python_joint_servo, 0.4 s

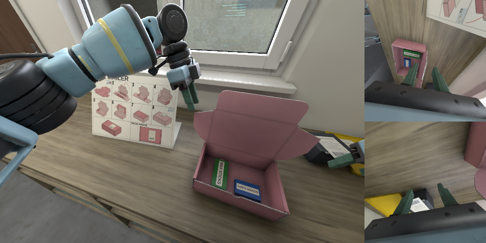R joints 126 92 -79 125 83 -88 50, 431 -458 129, 29 -9 -95, 30 96 0, 62. L joints 137 8 -80 60 111 -94 -52, 582 -22 238, -11 -33 -94, 95 -32 0, 36. Torso joints 291. Base. Camera 234 3 442, 78 3 -63, 3 -100 0
right.servo_j([2.192, 1.597, -1.385, 2.183, 1.454, -1.542, 0.880])
right.gripper.move(0.062)
left.servo_j([2.390, 0.133, -1.392, 1.042, 1.943, -1.643, -0.901])
left.gripper.move(0.036)
torso.move(0.291)
base.move(0.000, 0.000, 0.000)

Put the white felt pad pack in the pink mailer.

right.servo_j([2.139, 1.610, -1.366, 1.905, 1.418, -1.395, 0.573])
left.servo_j([2.390, 0.132, -1.392, 1.041, 1.943, -1.643, -0.903])
